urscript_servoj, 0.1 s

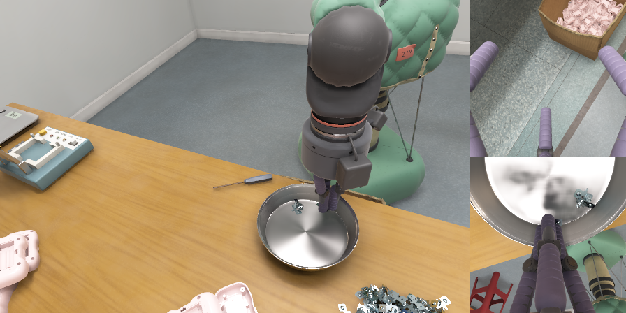R joints 32 63 -3 33 -18 73 8, 634 -591 795, 4 -3 -100, -60 -80 0, 4. L joints 6 37 16 83 42 52 68, 600 49 855, 6 -79 -62, -98 -17 13, 102. Torso joints 110. Camera 868 -761 1171, -72 12 -68, 29 95 -14
servoj([0.5594, 1.1059, -0.0486, 0.5758, -0.3070, 1.2790, 0.1335]) # right
rq_move(245) # right
servoj([0.1097, 0.6499, 0.2791, 1.4401, 0.7343, 0.9153, 1.1808]) # left
rq_move(0) # left
set_torso([0.110])

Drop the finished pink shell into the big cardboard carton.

servoj([0.5211, 1.0599, -0.0407, 0.6139, -0.3120, 1.2931, 0.1132]) # right
rq_move(244) # right
